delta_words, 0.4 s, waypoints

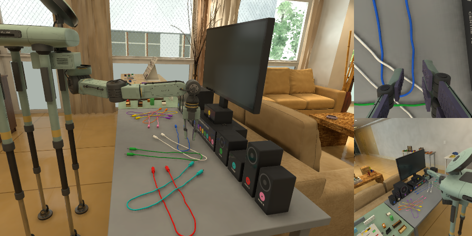R 81 427 1014, 0 100 0, 100 0 -3, 26. Base. Camera 487, 1 32 95, 100 -4 0

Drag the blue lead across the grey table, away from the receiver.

R left 1 down 44 tipaway 0
